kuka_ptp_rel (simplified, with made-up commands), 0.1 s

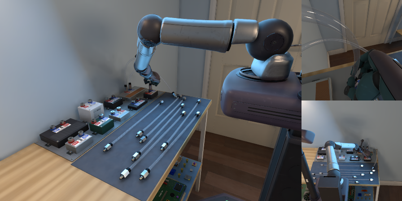R joints -14 85 -54 70 7 30 136, 643 -311 78, 49 -33 -80, -56 -83 0, 0, tips 19 36 103, 19 56 105, 7 44 69, -10 40 61, -21 40 55. Torso joints 754. Base. Camera 85 650 451, 46 -79 -40, -87 -49 -3

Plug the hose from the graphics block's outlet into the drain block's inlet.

PTP_REL {A1 0.06, A2 0.21, A3 0.00, A4 -0.26, A5 0.03, A6 0.09, A7 0.10}
GRIP(0.5)
SET_middle({middle_x 0.0, middle_y 0.0, middle_z -1.1})
SET_ring({ring_x 0.0, ring_y -0.1, ring_z -0.9})
SET_little({little_x -0.5, little_y -0.2, little_z -1.6})
